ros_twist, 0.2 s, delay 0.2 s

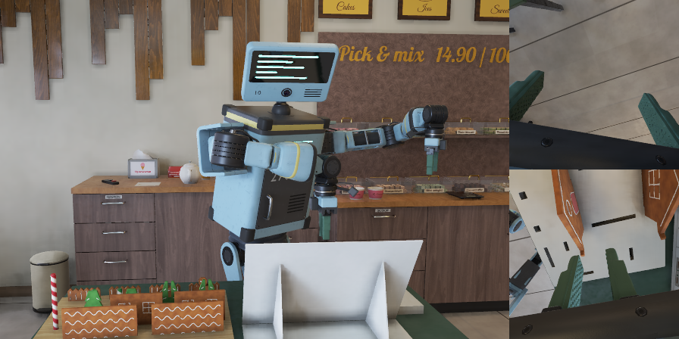R 392 -151 998, 0 0 -100, 81 -58 0, 28. L 415 431 1151, 0 -1 -100, -35 94 -1, 110. Base. Camera 1323 -1241 1367, -75 65 -12, 66 76 0

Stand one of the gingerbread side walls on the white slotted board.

right_twist: {linear: {x: -0.032, y: -0.232, z: -0.007}, angular: {x: 0.00, y: 0.00, z: 0.00}}
right_gripper: {position: 0.028}
left_twist: {linear: {x: 0.000, y: 0.000, z: 0.000}, angular: {x: 0.00, y: 0.00, z: 0.00}}
left_gripper: {position: 0.110}
cmd_vel: {linear: {x: 0.000, y: 0.000}, angular: {z: 0.00}}
